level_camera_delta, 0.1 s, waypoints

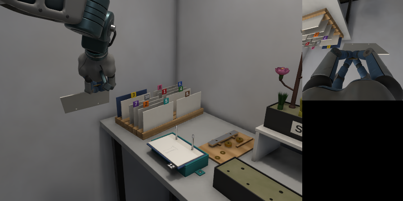R -180 229 722, -20 77 60, -90 -39 21, 3, tips 0 -11 156, 11 0 156, 0 11 156, -11 0 156. Base. Camera 471, -1 37 93, 100 2 0

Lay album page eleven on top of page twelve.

R521506486506515498497t500518489i469500476m500469476r531500477 B500500501
